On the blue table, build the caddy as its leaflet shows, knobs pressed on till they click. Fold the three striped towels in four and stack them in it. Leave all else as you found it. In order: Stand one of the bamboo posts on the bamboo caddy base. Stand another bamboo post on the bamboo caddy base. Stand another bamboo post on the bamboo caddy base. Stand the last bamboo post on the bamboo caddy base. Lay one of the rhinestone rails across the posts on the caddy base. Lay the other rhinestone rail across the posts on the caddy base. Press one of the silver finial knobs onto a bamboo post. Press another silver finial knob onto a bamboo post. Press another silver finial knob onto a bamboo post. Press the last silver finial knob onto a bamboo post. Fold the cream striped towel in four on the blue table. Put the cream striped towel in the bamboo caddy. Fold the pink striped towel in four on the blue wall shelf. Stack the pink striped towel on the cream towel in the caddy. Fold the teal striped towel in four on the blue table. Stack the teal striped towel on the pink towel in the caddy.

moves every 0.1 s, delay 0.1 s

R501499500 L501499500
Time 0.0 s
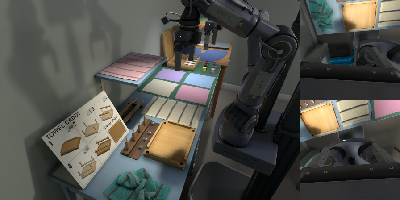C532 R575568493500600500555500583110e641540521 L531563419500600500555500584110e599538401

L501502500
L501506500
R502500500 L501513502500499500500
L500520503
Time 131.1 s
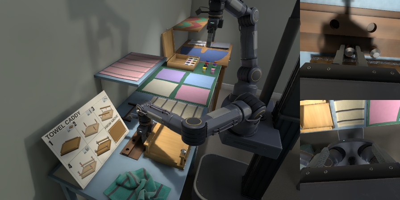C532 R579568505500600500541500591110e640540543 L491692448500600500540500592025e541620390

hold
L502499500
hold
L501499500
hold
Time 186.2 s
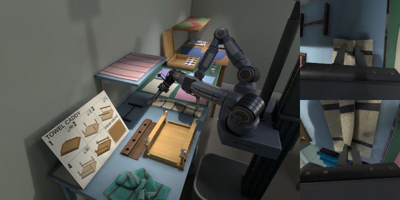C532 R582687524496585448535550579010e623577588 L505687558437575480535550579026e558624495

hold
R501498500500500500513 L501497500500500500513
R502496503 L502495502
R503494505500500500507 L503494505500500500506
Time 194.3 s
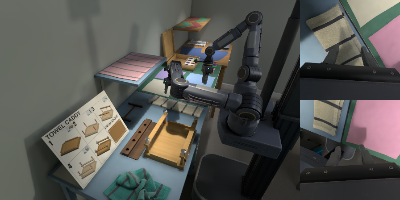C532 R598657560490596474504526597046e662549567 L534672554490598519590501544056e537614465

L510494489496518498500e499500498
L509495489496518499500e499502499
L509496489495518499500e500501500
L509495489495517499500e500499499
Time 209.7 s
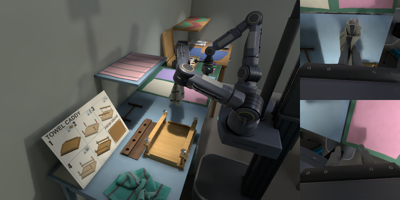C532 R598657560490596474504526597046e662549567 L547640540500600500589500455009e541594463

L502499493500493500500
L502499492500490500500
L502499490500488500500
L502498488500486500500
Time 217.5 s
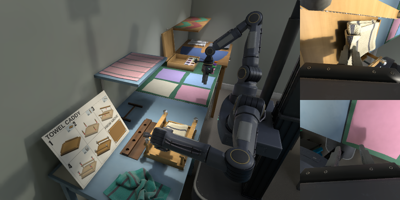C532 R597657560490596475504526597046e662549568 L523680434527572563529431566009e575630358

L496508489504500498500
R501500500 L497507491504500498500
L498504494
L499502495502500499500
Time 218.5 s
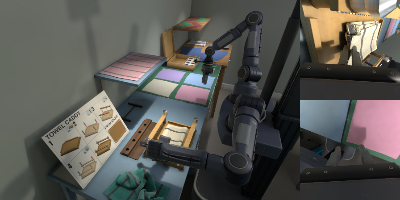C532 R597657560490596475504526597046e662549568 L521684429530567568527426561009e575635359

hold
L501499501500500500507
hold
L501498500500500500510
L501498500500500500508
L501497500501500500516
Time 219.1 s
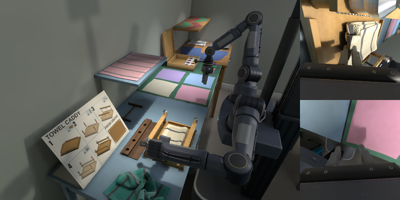C532 R597657560490596475504526597046e662549568 L521684429530568568527426562009e575635359

L501497500
L501496498500500500512
L499492495
L497488491500500500512
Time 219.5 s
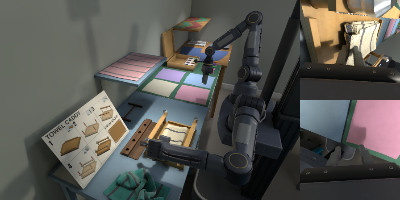C532 R597657560490596475504526597046e662549568 L521683428530567568527426561022e575635359

L496486489
L495484488499500501500e500493499
L496481489497500502500
L497479490493500503503
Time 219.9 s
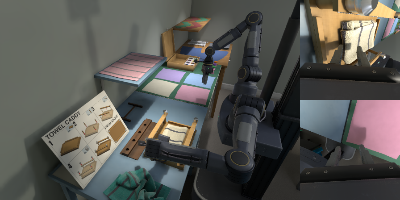C532 R597657560490596475504526597046e662549568 L519677424529568568527426562034e575631358

L497477490489500505500
L496478491488500505500
L497482492490500504500
L499488495493500503500
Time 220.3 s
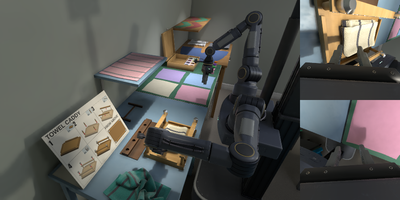C532 R597657560490596475504526597046e662549568 L517668420525578558531437571037e575620357

L500494498497500502500
hold
hold
hold
R501496500 L502496500
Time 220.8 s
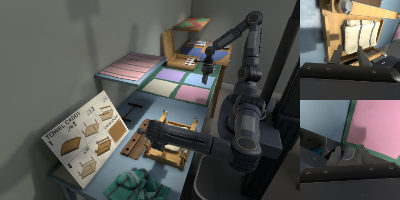C532 R597657560490596475504526597046e662549568 L516665418523582553533443575037e575616358

R501489500e500490499 L502489500e500493500
R502481500e500482500 L501481500e500485500
R501475501e500476499 L501475500e499477500
R501474500e501476497 L501473500e500475500
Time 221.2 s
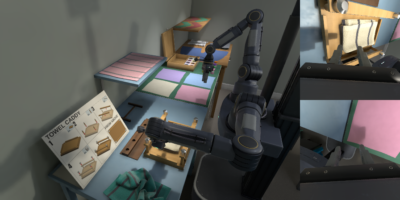C532 R597652560490596475504526597046e662545567 L516661418523582553533443575037e575612357

R501475500e501478498 L501474500e500477500
R502478500e500479500 L501477500e500479500
R501480500e499480501 L501479501e500479500
R501479500e499480501 L501479501e500479500
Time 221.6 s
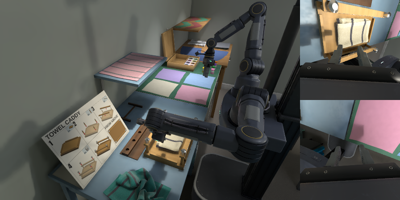C532 R597642560490596475504526597046e663535566 L516650418523582553533443575037e575602357

R501482501e499481503 L502482500e500481500
R502488501e498484506 L502487500e500486500
hold
R501499500
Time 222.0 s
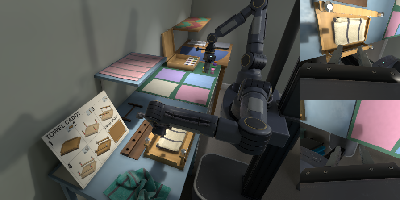C532 R597634560490596475504526597046e662527568 L517643418523582553533443575037e575594357

hold
L501498500
hold
B500502500
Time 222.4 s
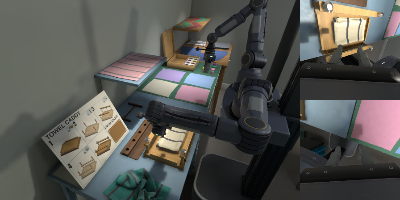C532 R597634560490596475504526597046e662527568 L517643418523582553533443575037e575594357

B502509500
R501499499 B506520501
B509533501
B512544501
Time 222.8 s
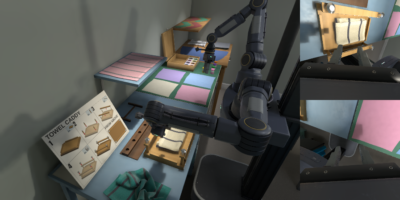C532 R595634557490596474504526596046e659527565 L515642416523582552533443575037e573594354

B514552501
B515557501
B516561501
B517562501
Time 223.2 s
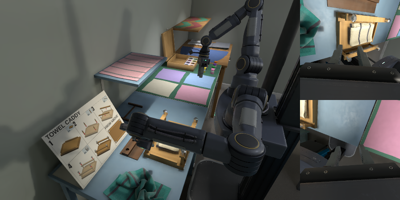C532 R580634539490596475503526597046e645527548 L500643397523582553533443575037e559594337

B516561501
B515557501
B514551501
B511541501
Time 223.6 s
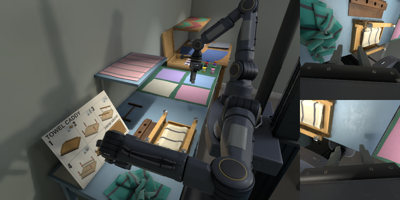C532 R563634518490596475503526597046e628527527 L483643376522582553532443575037e543594316

B508531501
B505519500
hold
hold
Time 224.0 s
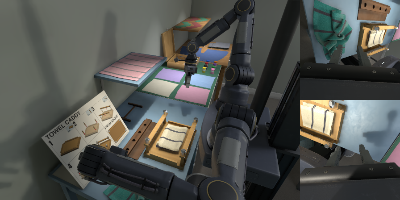C532 R554634506490596475503526597046e619526515 L474643364522582553532442575037e534594304

hold
hold
hold
hold
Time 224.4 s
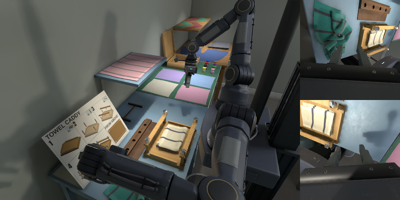C532 R554634507490596475503526597046e619526515 L475643365522582553532443575037e534594304

hold
hold
R501498501500499500500 L502497503499501501500
R501495502501498500500 L503494506499503501500
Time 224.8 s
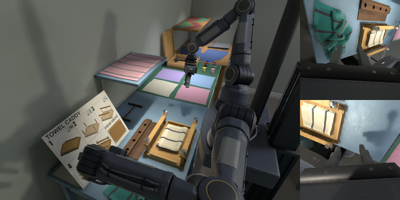C532 R554634507490596475503526597046e619527515 L474643364522582553532443575037e534594304

R500492504501497500500 L505489510498505502500
R500488506501496500500 L507485514497507502500
R500485509502494499500 L508481520495510503500
R499483510503492499500 L508479524495512504500
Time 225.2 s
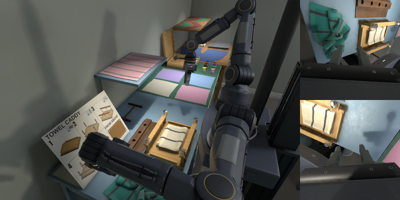C532 R554630509492597476498524597046e619526514 L476638369525584548540446574037e532591305

R498481511503491499500 L510476527495513505500e485484512
R499479512503490499500 L511473529494514506500e484483514
R499478513503490500500 L511472531494515507500
R497478514503489500500 L511472534495516507500
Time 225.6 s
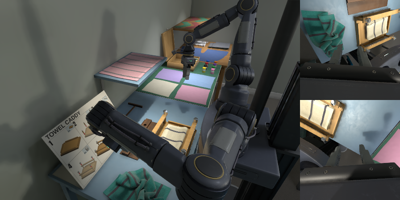C532 R553622513497598479485520597046e620524511 L480628381526590535559457569037e526583310

R497478514503489500500 L512472536496517507500
R496478514504489500500 L511472536496517507500e479482525
R496478515504488500500 L511473537496517507500e478484528
R496480515503488500500 L510475537497516507500e480484529
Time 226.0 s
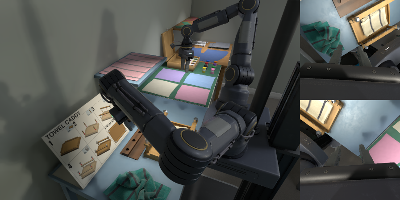C532 R550612519499599484469515594046e620524510 L484616396523595522578468554037e517574320

R495482515503489500500 L509477536498515507500e482485529
R495484514503490500500 L509480534499514507500e483488529
R494486513503490500500 L508483534499514506500e484490529
R494488514503489500500 L507486534499513505500e484492531
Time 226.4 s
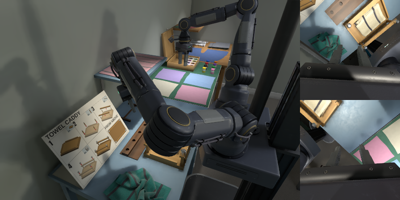C532 R548605526502599488454511588046e619524511 L487607412517597514591479536037e509567332

R492489515503489501500 L506486535500513505500e487489532
R491489516502489501500 L506486537501514505500e492482534
R489488517502488501500 L506486540501514506500
R488489517503488501500 L506487541501514506500
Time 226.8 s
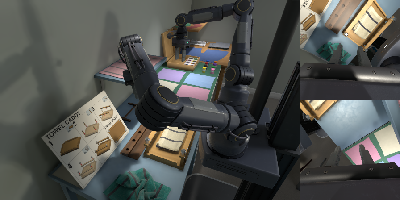C532 R544600533503600492440508579046e617527515 L489601428513599511598486517037e504561346

R487489518503488501500 L505487542501514505500
R486490517503488501500 L503488541501514505500e489500541
R485491517502487501500 L503489541502514505500e493498541
R485491518502488502500 L503490541502513504500e499492539
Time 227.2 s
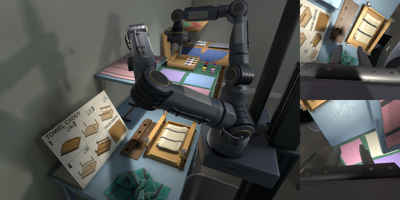C532 R537596540502600497426504567046e613530521 L491596446507599510600493495037e499559364

R485492518502489502500 L501491539502512504500e501492538
R485493516502490501500 L500492537503511503500
R484495514502491501500 L499494535503510502500
R484496514501492501500 L498495532502509502500
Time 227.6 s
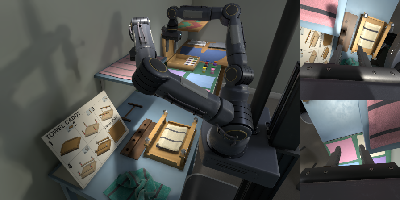C532 R530593548501600499416501554046e606535527 L490593463504599512597498478037e499556380

R485497513501493500500 L497497529502508501500
R485500512501495500496 L495500527502506500500
R483502512500495500500 L491503527502505500500
R482504512500495500493e477518511 L489505527502505500500e502512531
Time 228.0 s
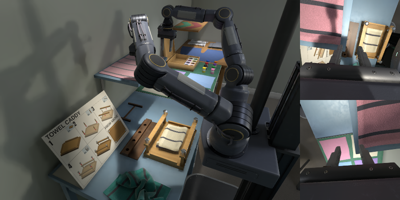C532 R523593554500600500411500546046e599539530 L488592476505599513594500467037e499558394

R482506512500496500500 L488506526502505500500e503513531
R483506511500497501500 L489506522502504500500
R487504507 L491504516501503500500
R492502504501499500500 L494503510501502500500
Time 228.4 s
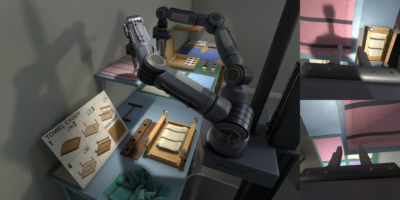C532 R515595560500600499409500541039e590547534 L483595487507599515592500461037e501562406

R497501501501499500500
hold
hold
hold
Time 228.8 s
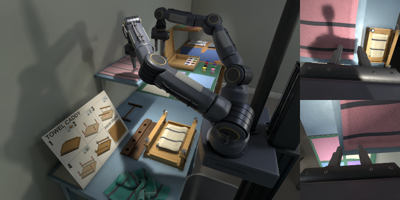C532 R514596560500600500408500540039e587548534 L482596489507599515592500460037e502563410

hold
hold
L500499498
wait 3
R499503498 L498504496
R498509497 L495510494
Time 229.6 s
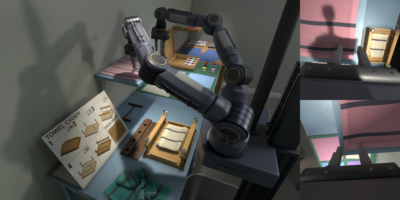C532 R514596560500600500408500540039e587548534 L481596489507599516592500460037e502563410

R496515495 L492515492
R496518495 L491518491
R497516496 L493516493
R499512497 L496513496
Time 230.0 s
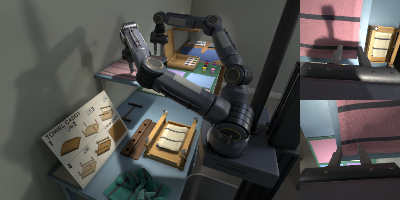C532 R512603559500600500408500540039e587549535 L478602486507599516592500460037e499566406

R500509498 L499510498
R501507499 L500507498
R501504499 L501504498
R501503498 L501503498
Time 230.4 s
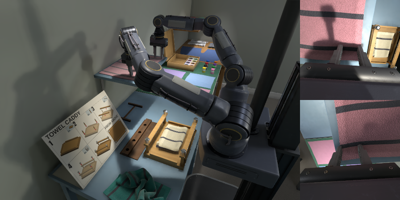C532 R512607559500600500408500540039e587551536 L477606486507599516592500460037e498568405

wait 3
R501499499500500500497
hold
R500501499 L501501499
R499502499500500500509 L500503499
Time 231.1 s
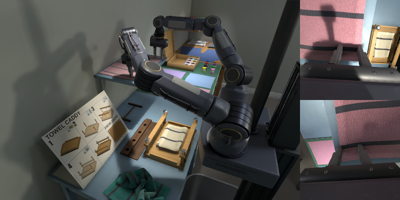C532 R512608559500600500408500540039e587551536 L477607486507599516592500460037e498568404

R499503499 L500504499
R499504499 L500503499
L500503499e498506501
hold
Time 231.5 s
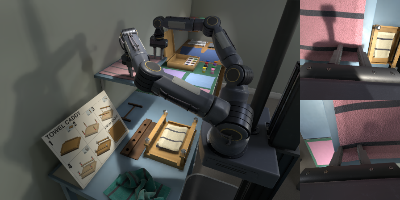C532 R511608559500600500408500540036e586551536 L477608486507599516592500460037e497568404

hold
hold
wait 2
R500503499500500500495 L500503499500500500496
R500503499500500500490 L500502499500500500491
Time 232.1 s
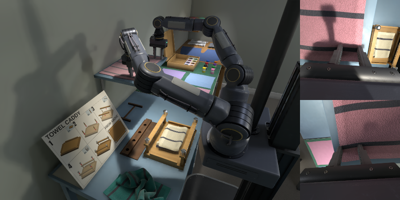C532 R511608559500600500408500540038e586551536 L477608486507599516592500460037e497569404

R499503500 L499502499
R499503500500500500493 L498502499500500500490
R498502500 L498502500500500500495
R498502500500500500496 L498502500500500500492
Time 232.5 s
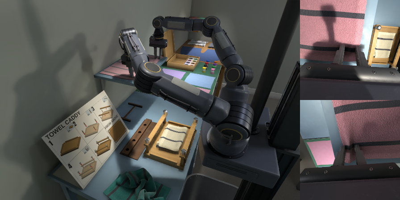C532 R511608559500600500408500540023e586552536 L476608486506599516592501460024e497569405

R498503500 L498502500
R498503500500500500495 L498502500500500500495
R498503500 L497502500
R498502500500500500495 L497502500500500500496
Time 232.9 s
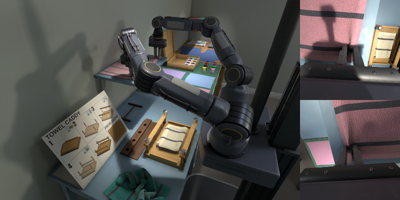C532 R510608560500600500408500540015e585552536 L476608486507598516591500460014e497569405

R497502501 L497502500
R497503501500500500497 L498502500500500500497
R498503500 L498502500
R498503500 L497502500
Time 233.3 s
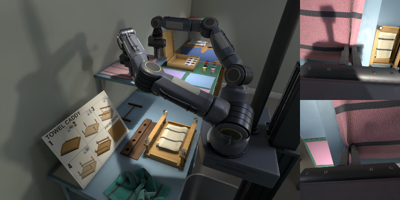C532 R509608560500600500408500540005e583553536 L475608487507598516591500459006e498570406

R497503500 L497503500
R497503500 L497503500
hold
hold
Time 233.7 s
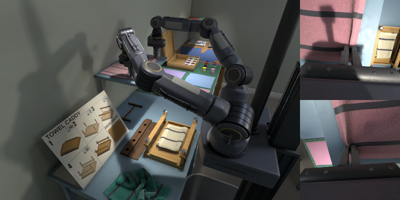C532 R508608561500600500408500540005e582553536 L474608487507598516591500459006e498570407

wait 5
R500498500500500501500 L500498498
R500493500501500502500 L500494498500500502500
R500486500502500503500 L502486498501500503500
R501479499502500504500 L504479497502500504495
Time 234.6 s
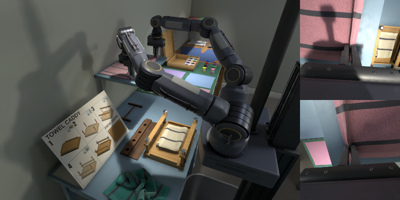C532 R507607561498600501408498540005e583553536 L473606487505599516591502460006e498569407

R501475498502500505500 L505476497503500505500
R501474498503500506500e509492498 L505475497503500506500
R504471498504500508500 L506472496503500507500
R507469496504500509500 L508470495504500509500e504485488
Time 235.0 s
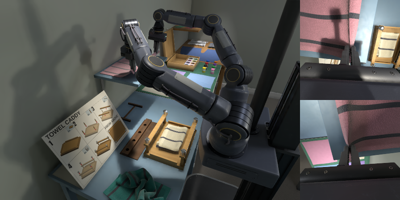C532 R507597561490599504409489540005e586549534 L475596487498598520591510460004e500563404

R510466494504500510500 L510466494505500511500e504484485
R512466493505500511500 L511466493505500511500
R513466493505500511500 L511466493505500511500
R513468493505500511500 L512468494505500511500
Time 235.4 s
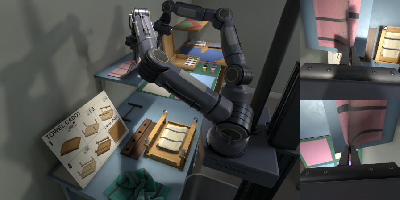C532 R512583559475596511412473539005e599540531 L479582485483595526588527461004e502555398

R513468493504500510500 L513468493505500510500
R514469493504500509500 L514469493505500509500e509485488
R515469493504500509500 L515469492505500509500e509486489
R516469492504500509500 L516469492504500509500e510485489
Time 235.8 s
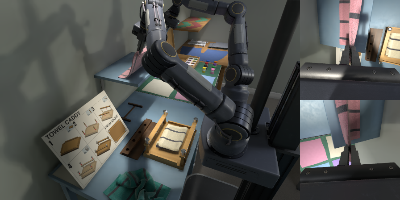C532 R517569557462591517417458537005e611532523 L485569482470590533583542463004e506547392

R516470492504500508500 L515471492504500508500
R515475493503500507500 L514475492503500507500
R511481494502500505500 L510482494502500506500
R507488496501500503500 L507488496502500504500
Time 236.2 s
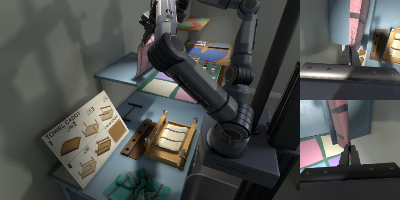C532 R523558554452585521422447534005e621524511 L491557480460584537578552466004e511541387

R503494498 L503494498501500502500
hold
hold
hold
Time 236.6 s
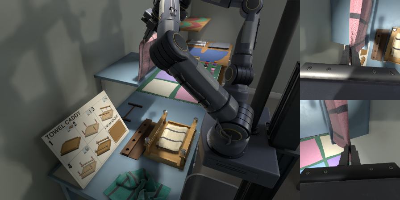C532 R524556554450584521423446534005e623523508 L492555479458583537577554466004e513539386

hold
hold
R502499498
hold
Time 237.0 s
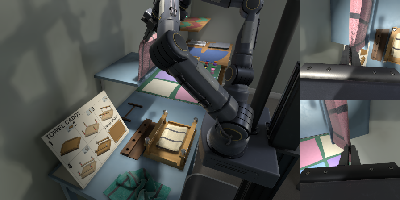C532 R524556554450584521423446534005e623523508 L492555479458583537577554466004e513539386

hold
hold
R501499499
hold
R499499500 L498499499
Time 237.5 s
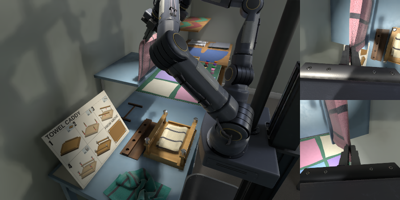C532 R525556553450584521423446534005e623523507 L492555479458583537577554466004e512539386

R495499502 L494500501
R489500505 L488500505
R482500507 L482500508
R479501508 L479501509
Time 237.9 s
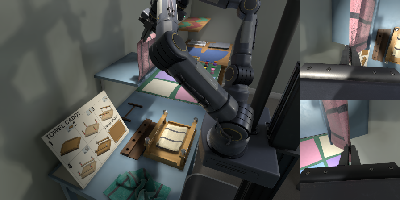C532 R521556555450584521423446534005e621524511 L488556481458583537577554466004e512540388

R479501508501500501500 L479502508e494509513
R481503507 L481503507
R482508507501500500500 L482508507
R483512507500500499500e481514518 L483512507
